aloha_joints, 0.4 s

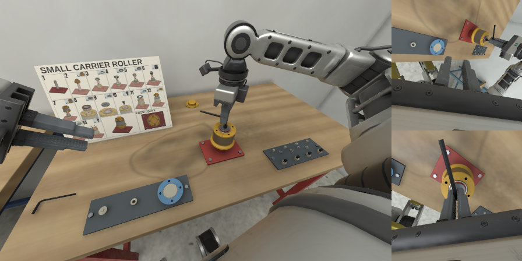R joints 95 66 -81 121 99 -100 19, 362 -265 156, -1 0 -100, 60 -80 0, 6. L joints 100 60 -82 123 124 -61 -120, 353 78 239, 0 -71 -71, 0 -71 71, 22. Torso joints 363. Base. Camera 113 -37 420, 64 -32 -70, -45 -89 0
[1.745, 1.049, -1.437, 2.141, 2.165, -1.059, -2.087, 0.20, 1.650, 1.155, -1.417, 2.113, 1.720, -1.753, 0.335, 0.05, 0.363, 0.000, 0.000, 0.000]

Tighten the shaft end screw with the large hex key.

[1.745, 1.049, -1.437, 2.141, 2.165, -1.059, -2.087, 0.20, 1.648, 1.163, -1.414, 2.119, 1.717, -1.746, 0.417, 0.05, 0.363, 0.000, 0.000, 0.000]
